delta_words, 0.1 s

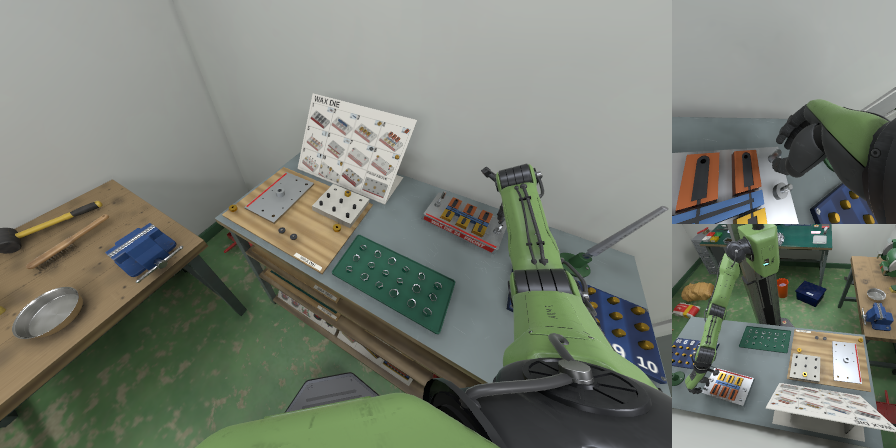R 553 538 487, 8 100 4, 95 -9 29, 22, tips 15 27 124, 24 65 125, 6 65 125, -10 40 66. Base. Camera 610, 0 77 64, 100 0 0

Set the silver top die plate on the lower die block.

R up 25 close 2t500502500i500500500m500501500r500500500 B500500500
